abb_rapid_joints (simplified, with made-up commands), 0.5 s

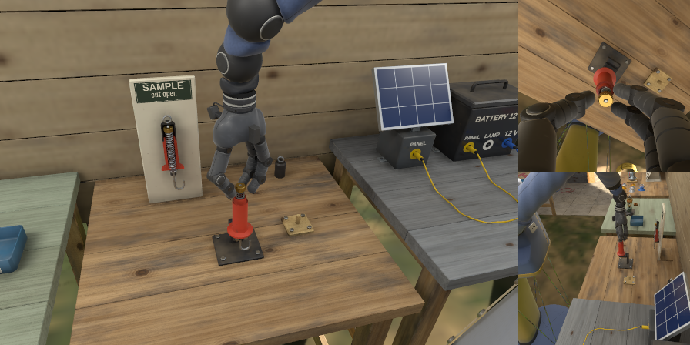R joints 132 7 -129 114 -45 26 -94, 644 59 213, 0 0 -100, 28 -96 0, 24, tips 0 -24 176, 15 23 178, -15 22 178. Torso joints 630. Base. Camera 60 318 678, 74 -38 -56, -44 -90 3
MoveAbsJ [132.3,7.5,-128.6,114.3,-45.4,26.3,-93.6], v10, fine, tool0;
g_MoveTo 24.0;
Set_thumb [0.0,-23.9,176.4];
Set_index [15.2,23.0,178.3];
Set_middle [-15.2,22.2,178.1];
Set_torso [630.4];
Set_base [0.0,0.0,0.0];

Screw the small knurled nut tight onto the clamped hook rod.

MoveAbsJ [136.8,4.2,-134.5,115.2,-36.8,27.6,-146.8], v50, fine, tool0;
g_MoveTo 21.4;
Set_thumb [0.0,-21.9,176.3];
Set_index [15.2,19.9,178.3];
Set_middle [-15.2,19.8,178.1];
